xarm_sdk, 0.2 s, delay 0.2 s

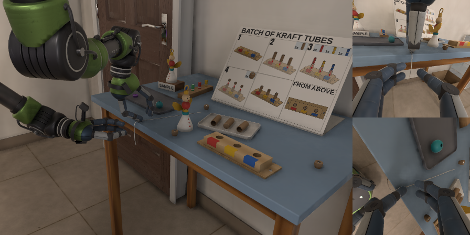R 465 24 824, 47 -16 -87, 82 -28 50, 16, tips 0 -17 145, 12 15 147, -12 16 146. L 393 48 779, 93 -34 -14, -34 -94 0, 22, tips 0 20 146, 12 -19 147, -12 -19 147. Base. Camera -26 -704 1185, 60 70 -39, 76 -65 2
right.set_servo_cartesian([465.3, 23.8, 823.9, 150.0, 0.1, 71.3])
right.set_gripper_position(107)
right.move_thumb(0.0, -17.3, 145.3)
right.move_index(11.5, 15.4, 146.6)
right.move_middle(-11.5, 15.9, 146.4)
left.set_servo_cartesian([393.3, 48.0, 779.3, -179.8, -82.0, -20.2])
left.set_gripper_position(149)
left.move_thumb(0.0, 20.2, 145.6)
left.move_index(11.5, -19.2, 146.9)
left.move_middle(-11.5, -18.7, 146.7)
base.move(0.0, 0.0, 0.0)

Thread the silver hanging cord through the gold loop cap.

right.set_servo_cartesian([465.2, 23.3, 822.5, 150.0, 0.2, 71.3])
right.set_gripper_position(135)
right.move_thumb(0.0, -21.2, 146.7)
right.move_index(11.5, 15.7, 146.8)
right.move_middle(-11.5, 15.8, 147.0)
left.set_servo_cartesian([393.2, 47.8, 779.4, -179.7, -82.0, -20.3])
left.move_thumb(0.0, 20.5, 145.7)
left.move_index(11.5, -19.4, 147.0)
left.move_middle(-11.5, -18.4, 146.7)
base.move(0.0, -0.1, 0.0)
